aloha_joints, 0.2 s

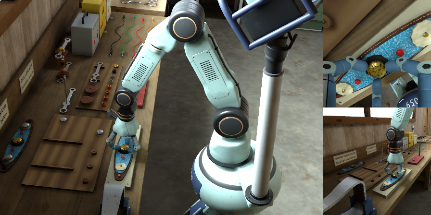R joints 14 17 132 5 24 150, 325 -89 32, -1 0 -100, -98 -19 1, 34, tips 0 -27 132, 21 12 132, -21 12 132. Torso joints 273. Base. Camera 379 1095 1090, -12 -80 -59, -99 9 8
[0.253, 0.293, 2.298, 0.090, 0.423, 2.614, 0.24, 0.000, -0.027, 0.132, 0.021, 0.012, 0.132, -0.021, 0.012, 0.132, 0.273, 0.000, 0.000, 0.000]

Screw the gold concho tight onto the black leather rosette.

[0.251, 0.295, 2.294, 0.081, 0.424, 2.168, 0.26, 0.000, -0.027, 0.132, 0.022, 0.012, 0.132, -0.022, 0.013, 0.132, 0.273, 0.000, 0.000, 0.000]
